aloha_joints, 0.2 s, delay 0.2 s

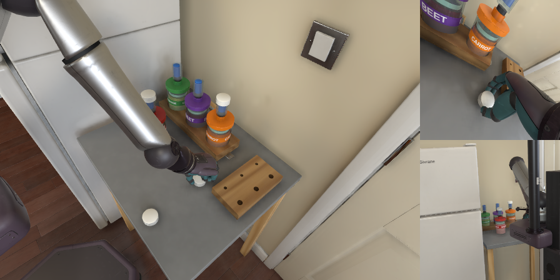R joints 11 53 -28 109 130 26 -122, 501 -256 20, 0 0 -100, 91 -42 0, 35, tips 15 19 124, 24 69 125, 7 69 125, -10 40 62, -21 40 55. Torso joints 702. Camera 171 -468 630, 58 34 -74, 57 -82 7
[0.189, 0.922, -0.489, 1.897, 2.276, 0.455, -2.138, 0.37, 0.015, 0.019, 0.124, 0.024, 0.069, 0.125, 0.007, 0.069, 0.125, -0.010, 0.040, 0.062, -0.021, 0.040, 0.055, 0.702]

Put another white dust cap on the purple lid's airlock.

[0.224, 0.708, -0.394, 1.947, 2.076, 0.303, -2.017, 0.21, 0.016, 0.030, 0.123, 0.023, 0.064, 0.124, 0.007, 0.063, 0.123, -0.010, 0.041, 0.057, -0.021, 0.040, 0.052, 0.703]
